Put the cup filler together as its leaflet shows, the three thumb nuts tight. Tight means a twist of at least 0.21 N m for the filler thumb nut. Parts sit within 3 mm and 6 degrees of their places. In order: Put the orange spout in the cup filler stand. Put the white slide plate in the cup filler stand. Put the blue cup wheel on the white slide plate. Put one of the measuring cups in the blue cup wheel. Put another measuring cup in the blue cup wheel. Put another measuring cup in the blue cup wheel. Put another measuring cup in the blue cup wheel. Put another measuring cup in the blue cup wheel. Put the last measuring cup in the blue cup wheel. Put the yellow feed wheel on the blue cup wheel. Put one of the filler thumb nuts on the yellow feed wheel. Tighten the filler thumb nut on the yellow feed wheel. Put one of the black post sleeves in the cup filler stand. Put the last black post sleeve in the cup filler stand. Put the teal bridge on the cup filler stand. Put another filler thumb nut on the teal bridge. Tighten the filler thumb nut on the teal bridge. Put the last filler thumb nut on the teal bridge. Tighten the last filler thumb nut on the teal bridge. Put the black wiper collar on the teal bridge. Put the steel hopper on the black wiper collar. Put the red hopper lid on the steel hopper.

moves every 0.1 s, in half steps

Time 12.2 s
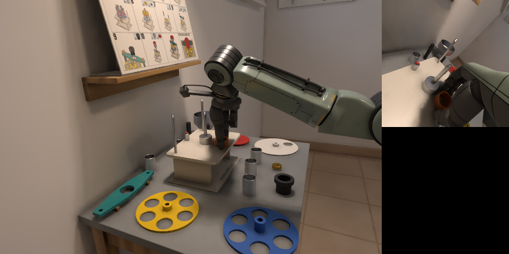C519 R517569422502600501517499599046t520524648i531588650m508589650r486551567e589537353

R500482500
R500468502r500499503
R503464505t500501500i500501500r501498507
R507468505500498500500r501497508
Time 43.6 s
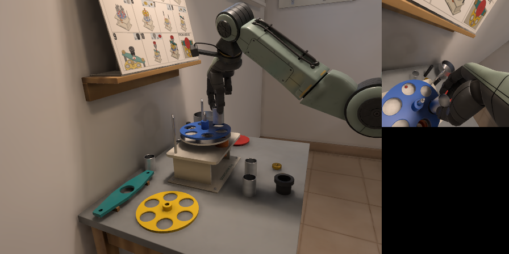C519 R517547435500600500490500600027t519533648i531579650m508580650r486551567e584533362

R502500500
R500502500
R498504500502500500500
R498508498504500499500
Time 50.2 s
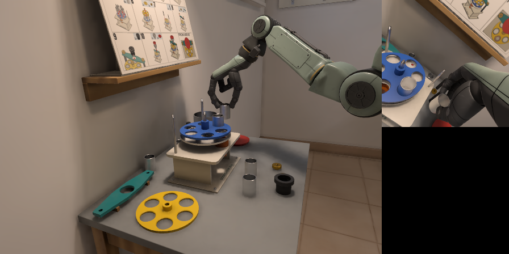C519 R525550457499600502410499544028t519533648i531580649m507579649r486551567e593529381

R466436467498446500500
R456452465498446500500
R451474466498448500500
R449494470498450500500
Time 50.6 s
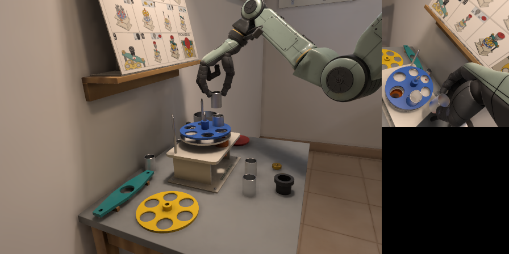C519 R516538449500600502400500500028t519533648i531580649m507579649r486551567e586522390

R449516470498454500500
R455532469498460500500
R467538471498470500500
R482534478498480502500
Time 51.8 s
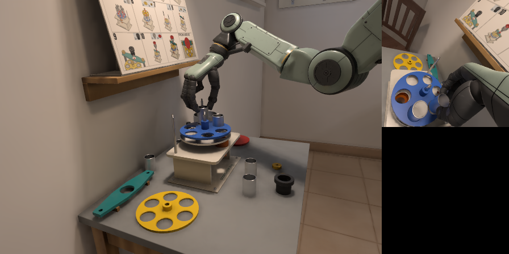C519 R505548441498600500406498465028t519533648i531580650m507579649r486551567e580519391

R502510500
R500518500500500502500
R500522500
R500522500
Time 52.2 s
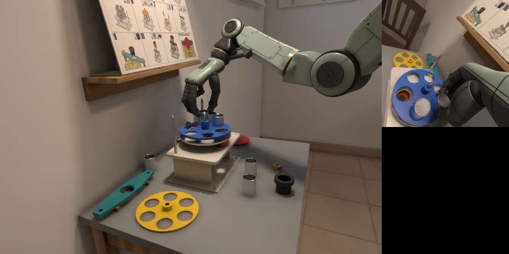C519 R505552441497600500407497465028t518533648i531579650m507579649r486551567e581520390

R500518500
R500510500
R500504500
hold
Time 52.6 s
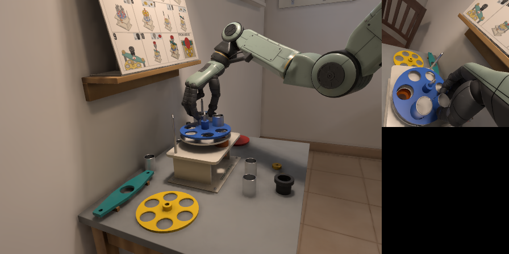C519 R505554441497600500407497465028t518533648i531579650m507579649r486551567e582520390

R500500498
Rt501512498i499494499m501495498
Rt500504499i500498499m500498499
Rt500499500i500501500m500501500
hold
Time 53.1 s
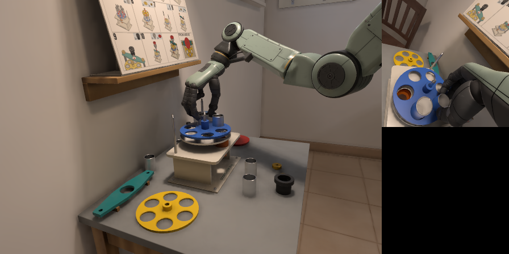C519 R505554441497600500407497465031t518531648i531581650m508581650r486551567e582520389

Ri500501500m500501500
Rt500499500i500501500m500501500
R500498500i500501500
R500484500m500501500
R500468502500502500500t500499500i500501500
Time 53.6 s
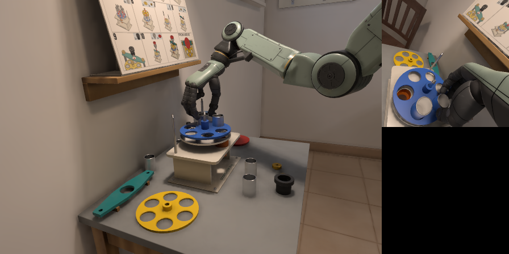C519 R505552441497600500406497465033t518530648i531582650m508582650r486551567e582520390

R501462506500514500500t500497500i500503500m500503500r500500501
R502466513500528502500t501497500i500504500m500504500r500498506
R502478521500542502500r500499506
R499490524500552502500t501498500i499502500r500499506
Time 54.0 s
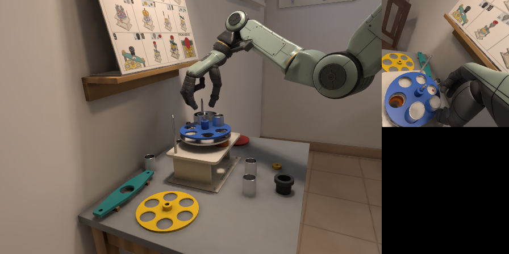C519 R506545444496600500401496484039t519527648i531586650m508585650r486550572e583521389

R497500526500556502500r500499506
R493508527499556504500t501499501r500499506
R485516528502556502500r500499504
R477522526502556500500
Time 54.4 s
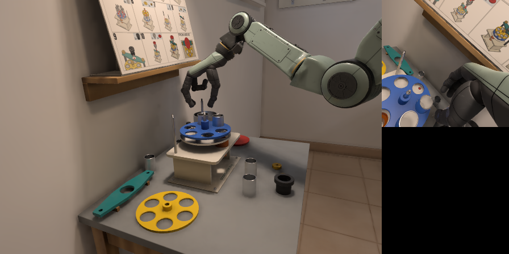C519 R504546449495600501402495521041t519526648i530586650m508586650r486549578e585525383

R463528525502552500500r500500501
R452536525502550500500
R444544526500548498500m501501500
R442552528500548498500
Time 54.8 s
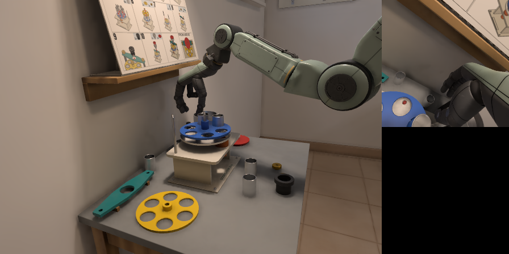C519 R494555456496600502421496561041t520526649i530586650m508586650r486549580e579525380

R446562526500550498500
R453572522500552498500
R466576516498548498500
R479574512498544498500
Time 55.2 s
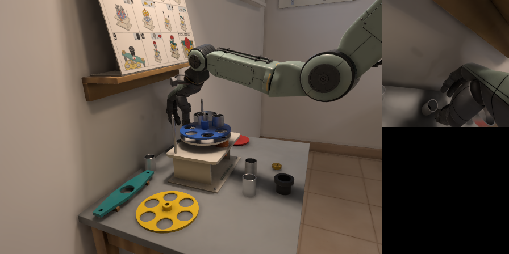C519 R485567461499600501446498584042t520526649i530586650m509587650r486549580e569519381

R492560509500532498500
R497544504500520498500
R502524502500510500500
hold
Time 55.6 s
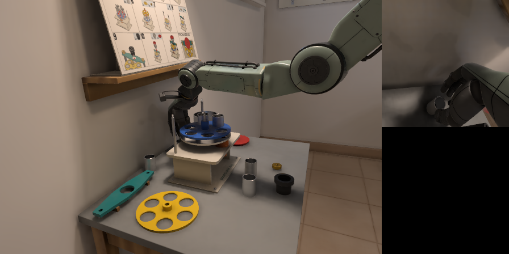C519 R484579462500600500465500594042t520526649i530586650m509587650r486549580e565516382

hold
hold
R500512500
R500522500t500503500i500499500m500498500
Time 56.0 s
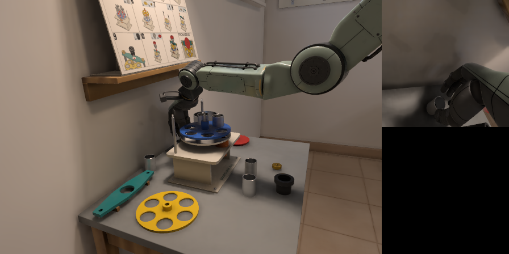C519 R484580463500600500465500594042t520526649i530586650m509587650r486549580e565516381

R500524500t500506500i500495500m500495500
R500518500i500492500m500492500
R500512500t500505500i500494500m500495500
Rt500501500i500501500m500495500
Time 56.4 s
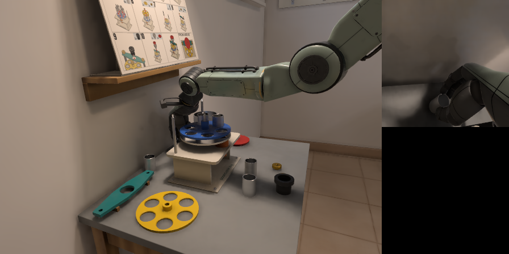C519 R484584463500600500465500594031t520530649i531581650m509581650r486549580e565515382

Rt500505499i500499500m500499500
Rt501512497i500496499m499496498r500500497
Rt501514497i499494499m499496498
Rt500511497r500500496
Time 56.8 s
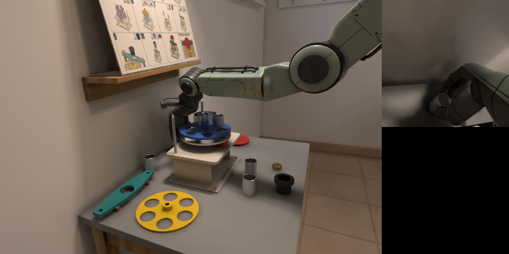C519 R484585463500600500465500594029t520533649i531581650m508580650r486549578e565515382

Rt500511497m500495498r500500497
Ri499494498r500500497
Rr500500497
Rr500501497
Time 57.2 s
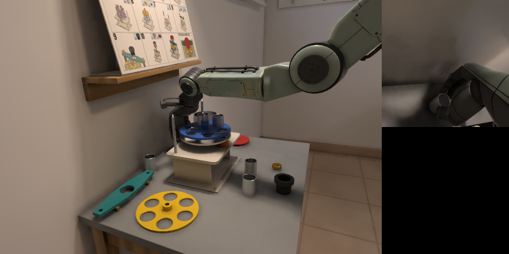C519 R484585463500600500465500594029t520533648i530581650m508580649r486549574e565515382

R500496500
R496482497r500501497
R493466495502498502500
R488452490505494507500r500501497
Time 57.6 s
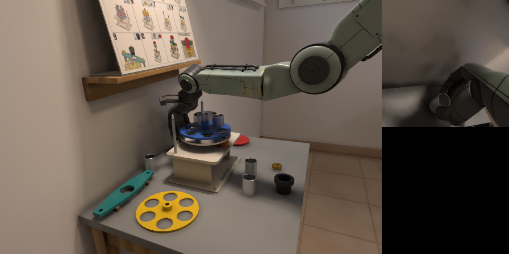C519 R483582462500600501465499594029t520533648i530581649m508580649r486550571e565516381

R489446486506494509500
R497444481508494514500t501512497r500501498
R508442477509494518500t501514496i499493498m500494498
R519442475508502520500t501515496i499492498r500501499
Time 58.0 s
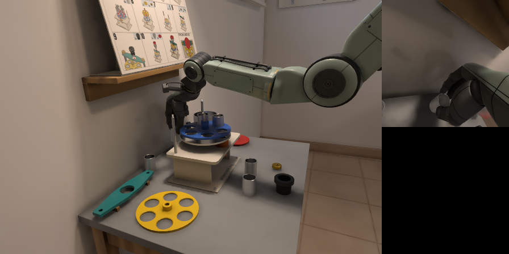C519 R482568458489599507461489591028t520533648i530581649m508580649r486551568e571523375

R523442474506510520500t501516496m500493498
R522444468505514515500
R522444459504518513500
R526446452500518508500
